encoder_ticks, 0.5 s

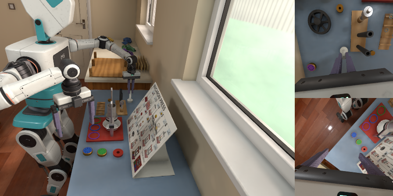R joints 108 84 -88 119 -78 107 -96, 339 -390 267, 0 0 -100, 73 69 0, 128. L joints 91 48 -103 86 -89 77 -33, 516 295 93, 0 0 -100, -95 -33 0, 15. Torso joints 374. Base. Camera 596 -1013 786, 4 87 -49, 100 1 9
3280,3004,1049,3407,1160,3261,953,128,3080,2595,875,3028,1038,2928,1671,15,374,0,0,2048

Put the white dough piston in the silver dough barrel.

3280,3004,1049,3407,1159,3261,952,128,3107,2582,890,3040,1052,2964,1696,0,374,0,0,2048
